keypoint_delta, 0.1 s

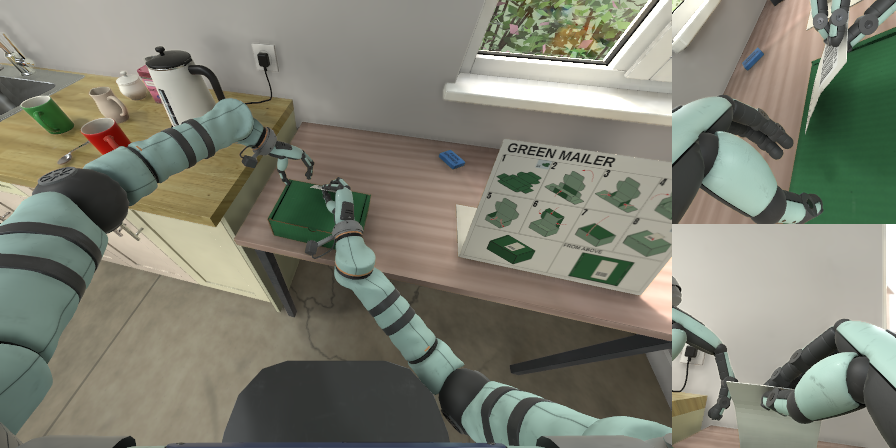R -23 424 417, -48 36 80, 37 -74 56, 0, tips 13 35 104, 17 42 105, 3 47 103. L -101 454 489, 9 99 -8, -92 5 -39, 44, tips 13 -11 104, 17 -68 105, 4 -68 105. Base. Head 0 48. Camera 1404, 0 80 60, 100 0 0

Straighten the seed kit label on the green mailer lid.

R499519493497503496500496501t502508498i499491496m500498499 L505505498505499501497500497t500500500i500500500m500500500 B500500500
